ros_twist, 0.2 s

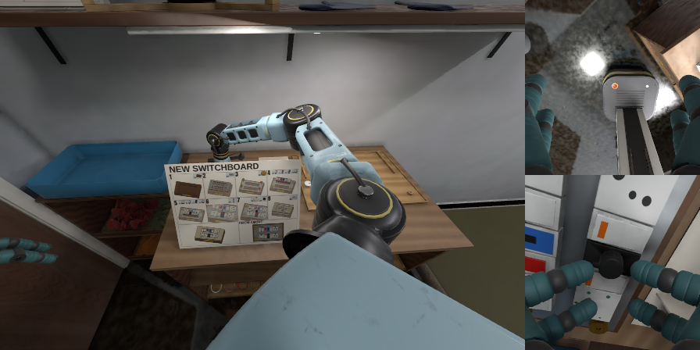R 538 -388 61, 5 7 -100, -83 56 0, 26, tips 19 -21 109, 19 21 109, -19 21 109, -19 -21 109. L 522 142 271, 0 0 -100, 0 -100 0, 112, tips 19 66 131, 19 -66 131, -19 -66 131, -19 66 131. Base. Head -54 46. Camera 101 -67 624, 40 -57 -72, -81 -58 0

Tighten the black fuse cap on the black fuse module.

right_twist: {linear: {x: -0.002, y: 0.001, z: 0.001}, angular: {x: 0.01, y: 0.00, z: 0.06}}
right_gripper: {position: 0.026}
right_thumb: {thumb_x: 0.000, thumb_y: 0.000, thumb_z: 0.000}
right_index: {index_x: 0.000, index_y: 0.000, index_z: 0.000}
right_middle: {middle_x: 0.000, middle_y: 0.000, middle_z: 0.000}
right_ring: {ring_x: 0.000, ring_y: 0.000, ring_z: 0.000}
left_twist: {linear: {x: 0.000, y: 0.000, z: 0.000}, angular: {x: 0.00, y: 0.00, z: 0.00}}
left_gripper: {position: 0.112}
left_thumb: {thumb_x: 0.000, thumb_y: 0.000, thumb_z: 0.000}
left_index: {index_x: 0.000, index_y: 0.000, index_z: 0.000}
left_middle: {middle_x: 0.000, middle_y: 0.000, middle_z: 0.000}
left_ring: {ring_x: 0.000, ring_y: 0.000, ring_z: 0.000}
cmd_vel: {linear: {x: 0.000, y: 0.000}, angular: {z: 0.00}}
head: {pan: 0.00, tilt: 0.00}
